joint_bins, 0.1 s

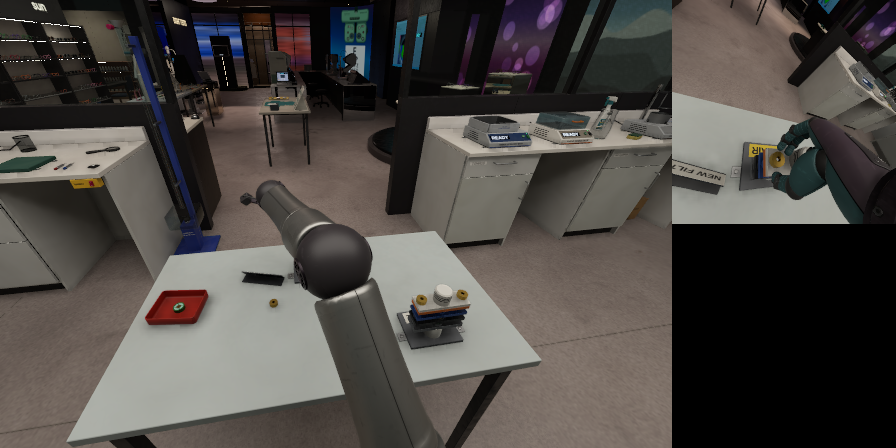R joints -15 43 -5 58 -27 56 57, 732 78 169, 0 0 -100, 83 -55 0, 32, tips 13 24 124, 23 70 125, 6 70 125, -10 41 60, -22 40 55. Torso joints 586. Base. Camera 30 131 672, 81 -22 -54, -26 -97 0

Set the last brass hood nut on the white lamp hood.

127 118 132 143 128 118 122 88 128 128 128 128 128 128 128 128 128 128 128 130 128 128 128 128 128 128 128
